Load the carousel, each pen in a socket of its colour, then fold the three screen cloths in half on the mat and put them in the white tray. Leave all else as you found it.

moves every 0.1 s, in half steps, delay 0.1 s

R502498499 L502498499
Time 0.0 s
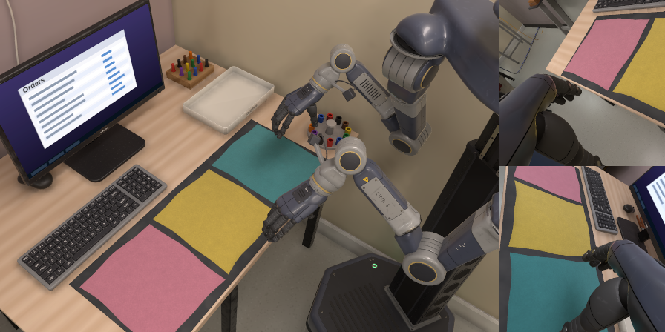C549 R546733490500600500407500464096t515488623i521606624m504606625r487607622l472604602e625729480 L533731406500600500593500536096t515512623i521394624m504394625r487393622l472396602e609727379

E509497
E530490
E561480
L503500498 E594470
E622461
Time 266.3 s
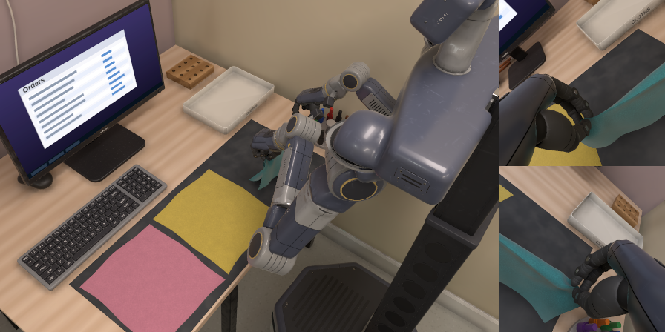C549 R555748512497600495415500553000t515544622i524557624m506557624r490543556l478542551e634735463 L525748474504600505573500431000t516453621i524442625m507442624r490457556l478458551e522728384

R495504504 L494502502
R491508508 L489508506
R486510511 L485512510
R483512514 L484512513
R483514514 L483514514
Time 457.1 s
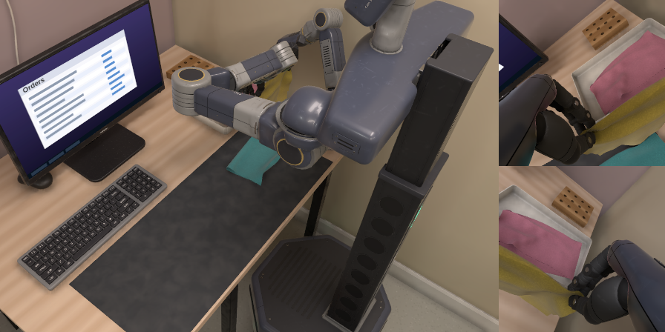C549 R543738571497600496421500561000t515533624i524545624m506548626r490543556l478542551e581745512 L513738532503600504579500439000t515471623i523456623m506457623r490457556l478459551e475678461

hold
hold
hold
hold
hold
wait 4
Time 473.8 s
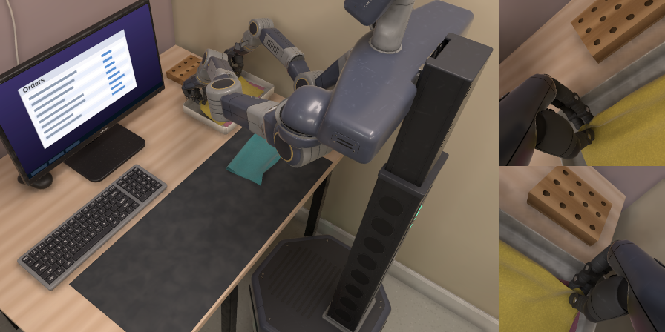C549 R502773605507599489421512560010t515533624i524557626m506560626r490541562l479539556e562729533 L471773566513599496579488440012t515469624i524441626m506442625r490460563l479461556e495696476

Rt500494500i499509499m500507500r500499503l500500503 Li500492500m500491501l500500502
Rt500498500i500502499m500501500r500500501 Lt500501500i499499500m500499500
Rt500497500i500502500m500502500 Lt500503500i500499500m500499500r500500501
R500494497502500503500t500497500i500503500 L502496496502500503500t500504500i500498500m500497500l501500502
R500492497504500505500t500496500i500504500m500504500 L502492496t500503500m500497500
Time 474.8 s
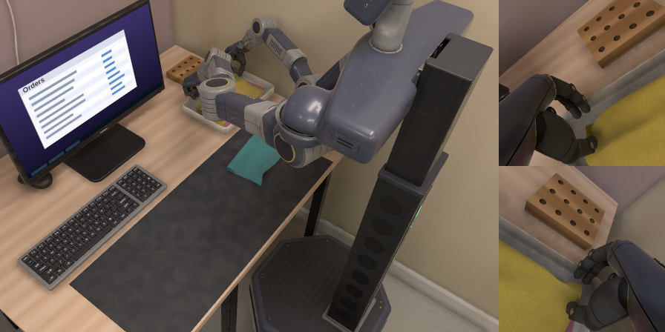C549 R502769605502600492421506561032t515524624i524570625m506570625r490540566l479539559e563731531 L471769566508600500579494439032t515477625i524430625m506430625r490460566l479461560e491694473

R504480495504500505500 L504482492502500503500
R507476492504500505500 L508478491504500505500
R512472489504500505500 L513470488504500505500m500499500
R520472483 L521470481502500503500
R526476475501500502500t500499500i500501500m500501500 L523476475t500501500i500499500
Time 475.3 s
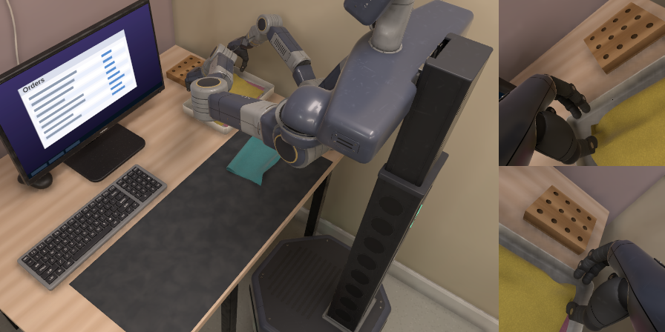C549 R504762603497600496421500561032t515523624i524570625m506570625r490540566l479539559e565734527 L474762563503600504579500439032t515477625i524430626m506429625r490460566l479461560e484690468

R529480473 L528480474e482486486
R528480474 L529480473500500500500e483482488
R528480474 L529480473
R528480474t500499500m500501500 L529482473m500499500
R529480473 L528480474
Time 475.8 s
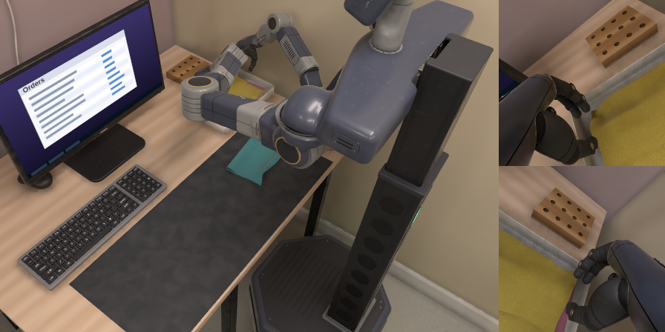C549 R511757597496600496421500561034t515523624i524571625m507571625r490540566l479539559e569737523 L481757557503600504579500439034t515477625i524429626m506429625r490460566l479461560e480687465

R529480475t500499500i500501500 L528480474t500501500i500499500
R529482475 L529480475
R525482476 L527482477
R518486481 L520486483e495488496
R512490489 L512492489
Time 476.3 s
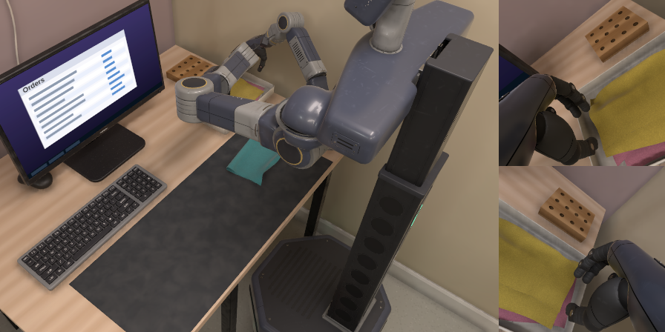C549 R519752590496600496421500561035t515522624i524572625m507572625r490540566l479539559e573740520 L488752551503600504579500439035t514478625i524428626m506428625r490460566l479461560e477685462

R506496495 L505496494
R503498498
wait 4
L502500499
hold
hold
hold
R498502494 L502500489
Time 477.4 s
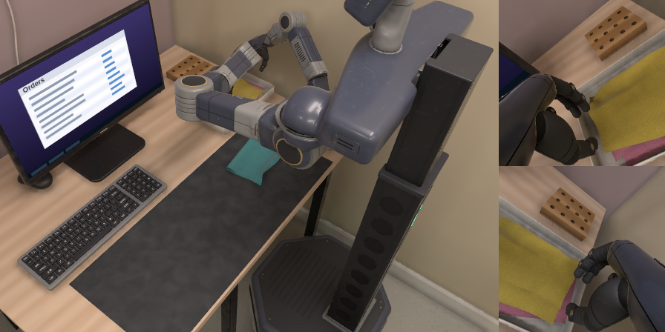C549 R520752590497600496421500561035t515522624i524572625m507572625r490540566l479539559e573740519 L489752550503600504579500439035t514478625i524428626m506428625r490460566l479461560e476684462

R496510491502500499500 L506502478t501501500
R494518485503500500500 L508506461
R490524480503500500500 L511508449
R486530475503500500500 L514510442e480502467
R486532475504500499500 L514510439i500499500m500499500e481504464
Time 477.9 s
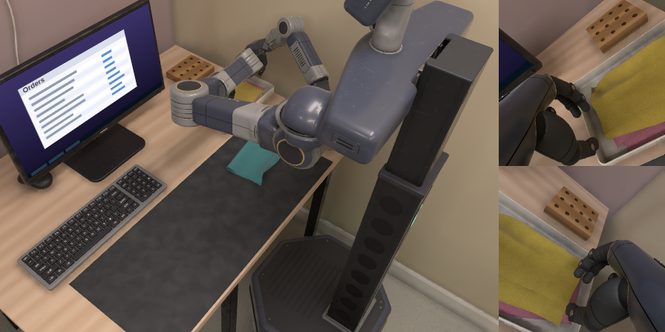C549 R518757586497600497421499561035t515522624i524572625m507572625r490540566l479539559e577743515 L492753541503600504579500439036t515479625i524428626m506428625r490460566l479461560e472684455

R486532475506500501500 L516510438e483502468
R486532478 L516512438500500500500
R487532477503500500500 L516512438
R487532477503500500500 L516512438t500501500
R487532477503500500500 L514510439
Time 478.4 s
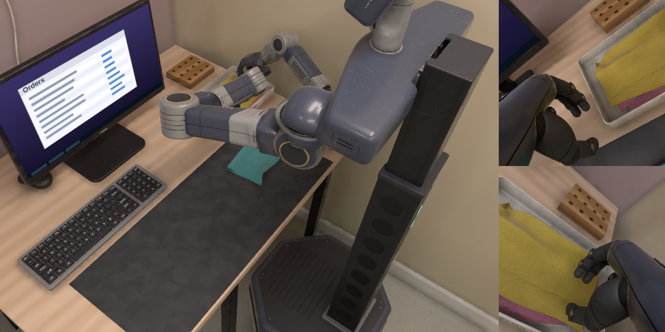C549 R514766580497600501421497561035t515522624i524572625m507572625r490540566l479539559e582745510 L496757525503600504579500439037t515479625i524427626m506427625r490460566l479461560e468686445

R487530480503500500500 L514510439e489502468
R490526483503500500500 L517512440e490502470
R492522486 L516512438t500501500i500499500m500499500e493508468
R494520489 L516512438e493506468
R497520492 L515512441
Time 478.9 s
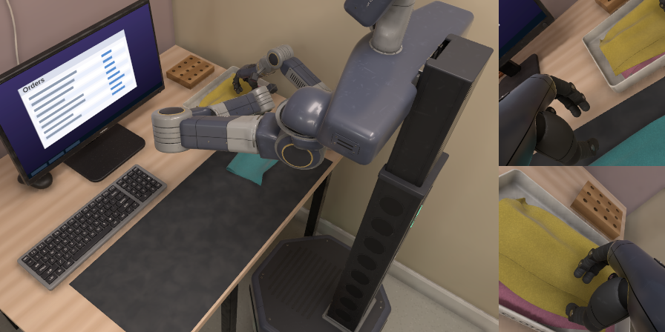C549 R511773576497600503421496561035t515522624i524572625m507572625r490540566l479539559e585746507 L499760510503600504579500439038t515480625i524427626m506427625r490460566l479461560e465688437

R499516496 L514510442
R500514497 L515510446
R502512499 L511508459
R502512499 L508504474
R503510500 L503502488e499494498
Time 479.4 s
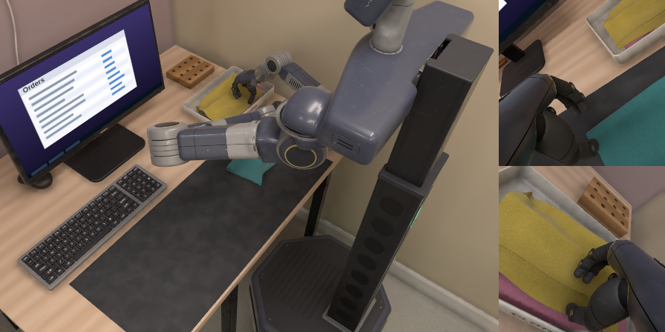C549 R510778575497600503421496561035t515522624i524572625m507572625r490540566l479539559e586746506 L502763495503600504579500439039t515480625i524426626m506426625r490460566l479461560e464690429

hold
R503510500
hold
L500498500501500502500
hold
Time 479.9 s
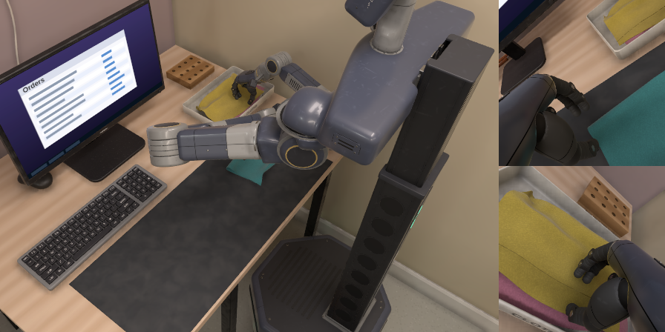C549 R510778575497600503421496561036t515522624i524572625m507572625r490540566l479539559e586746506 L503763493503600504579500439039t515480625i524426626m506426625r490460566l479461560e464689429

Rt501499501
L503500500
hold
Rt501504500i500498500m500498500
R506508498501500502500t501514497i499493499m500493498r500500498l500500498
R508508497502500503500t502524494i499489498m499489497r500500497
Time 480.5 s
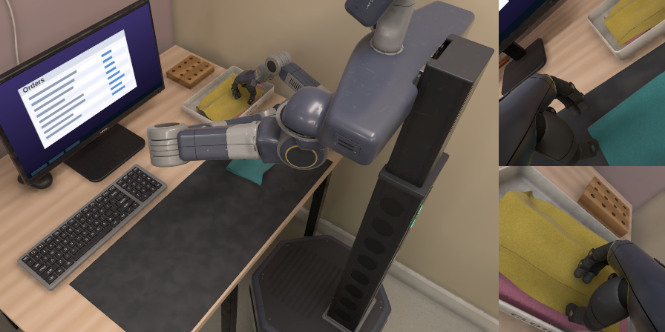C549 R510778575497600502421496561034t515522624i524571625m507571625r490540566l479539559e586746506 L503763494502600505579501439039t515480625i524426626m506426625r490460566l479461560e464689429

R506508495t503527491i499487497m499487496l501500497
R506504495t502520493i499489497m499490497r500500497
R506502495t501509497i499492498m500493498r500500497l501501497
R506502495t500505499m500495499
R508502497t500503500m500496500r500500497l500500498
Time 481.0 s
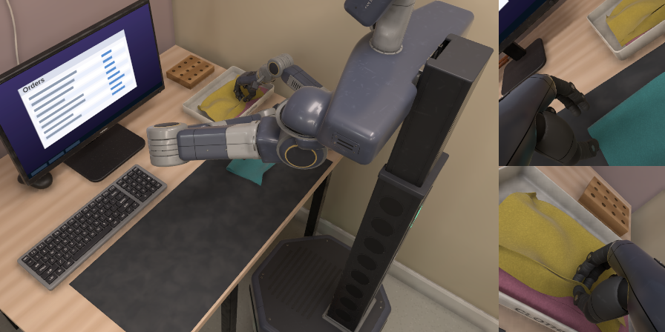C549 R511779575495600504421494561000t517545618i523560623m506559622r490540562l479539556e588747505 L503763494502600505579501439039t515480625i524426626m506426625r490460566l479461560e464689429

R508502497t501507498i500493499m500494499l500500498
Rt500505499i500494499m500495499r500501497l500500498
R505502496t501508498i500492499m500493498l500501498
R506504495t500507498m500494498
R506504495t500504499i499495499m500495499r499501498l500501499
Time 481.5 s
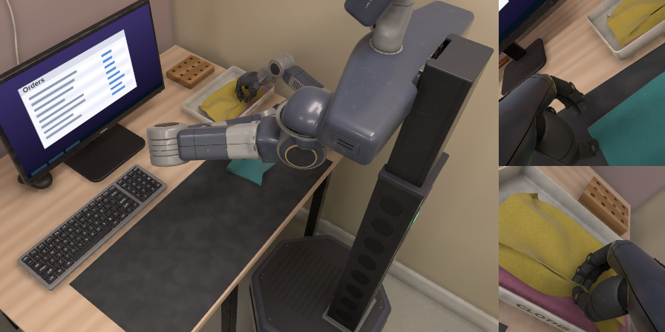C549 R512779574495600504421494561000t517544620i523559624m506558623r490541558l479540552e589747505 L503763494502600505579501439039t515480625i524426626m506426625r490460566l479461560e464689429

Rt499501500i499496499m500497499l500501499
Rt499498501i500498500m500498500
Rt499497501m500499500r500501500
R503504498t499496501i500499500r500501501l500500501
R503500498t499496501m500500501r500500503l501499502
R503494498t499496502i500501501m500501501r500499503l501499503
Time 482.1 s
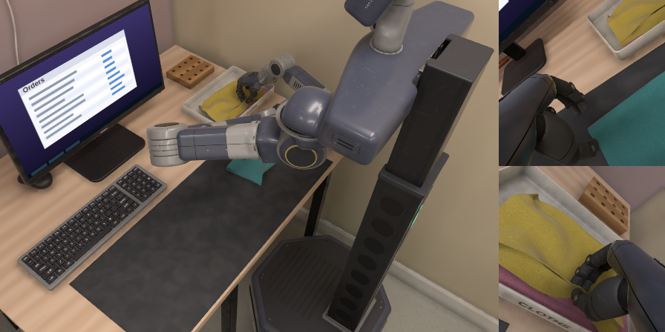C549 R512778574495600504421494561001t516541622i523557625m506557624r490542556l478542551e590747504 L503763494502600505579501439039t515480625i524426626m506426625r490460566l479461560e464689429

R503488500t499496502r500499504l501499503
R501480502r500499503l500499503
R500476500r500499503l500499503
R502474499r500500502
R502470499497500500500t500498500i500502499m500502500r500500502l500500502
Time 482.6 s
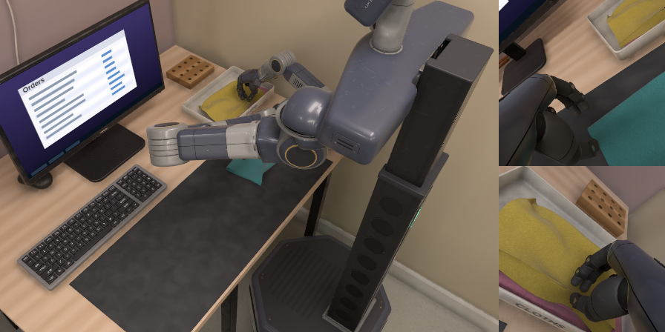C549 R512774574495600503421494561007t515536624i523558626m506558625r490541562l478539556e589747505 L503763494502600505579501439039t515480625i524426626m506426625r490460566l479461560e464689429

R503466498t500492500i500507499m500507500r500500502l500500502
R505462496496500498500t500491500i500508500m500508500r500500502
R508458497494500499500m500507500r500500502l500500502
R508456497494500499500t500493500i500506500m500507500l501500501
R506458495494500499500t500493500i500507500m500507500r500499501
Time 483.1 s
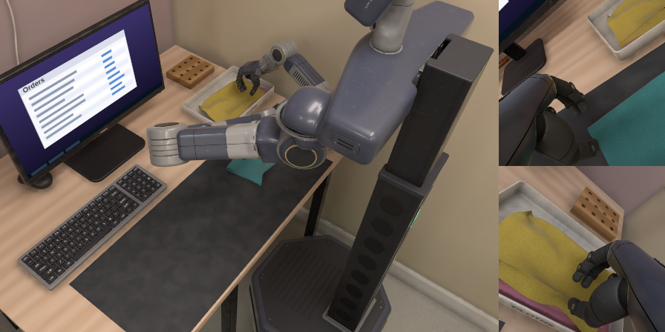C549 R513765573496600500421497561022t515528624i523566625m506565625r490541565l478539559e585746507 L503763494502600505579501439039t515480625i524426626m506426625r490460566l479461560e464689429

R506460495t500493500m500506500
R505466496497500500500t500495500i500505500m500505500e475494507
R503476498496500498500
R500486497
hold
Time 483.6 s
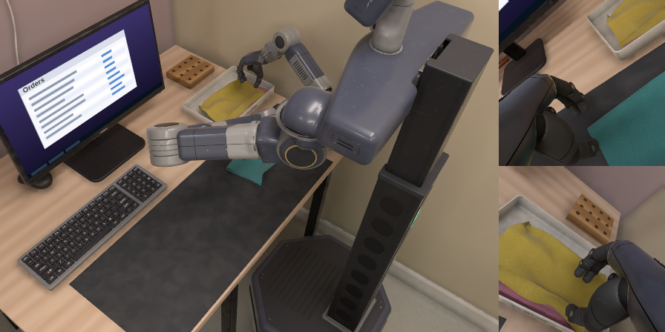C549 R514756572497600496421500561039t515520624i523574625m506574625r490540566l479539559e579744509 L503763494502600505579501439039t515480625i524426626m506426625r490460566l479461560e464690429

hold
hold
R499502506
R496504511499498498500
R489506521498500497500
R483510530498500494500
